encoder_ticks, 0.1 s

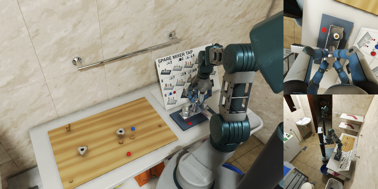R joints 110 -53 10 119 0 51 5, 179 -428 125, 0 0 -100, 46 -89 0, 25, tips 0 -22 157, 23 0 157, 0 22 157, -22 0 156. Torso joints 595. Base. Camera 55 463 916, 34 -66 -67, -88 -47 2
3295,1447,2159,3407,2053,2628,2110,25,0,-22,157,23,0,157,0,22,157,-22,0,156,595,0,0,2048

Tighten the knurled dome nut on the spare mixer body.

3252,1505,2140,3428,2050,2624,2420,10,0,-9,151,2,0,146,0,0,146,-2,0,146,595,0,0,2048
